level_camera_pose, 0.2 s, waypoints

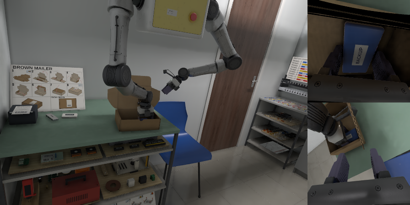R 119 311 1220, -64 72 -26, -12 24 96, 46. L 13 491 1085, 13 99 5, 93 -14 34, 64. Base. Camera 1332, 4 31 95, 99 -13 0
R530578555436572474488524596046 L503623521513599505593486534064 B500500500

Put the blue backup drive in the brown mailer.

R530578555436572474488524596047 L503620521513599505593486533064
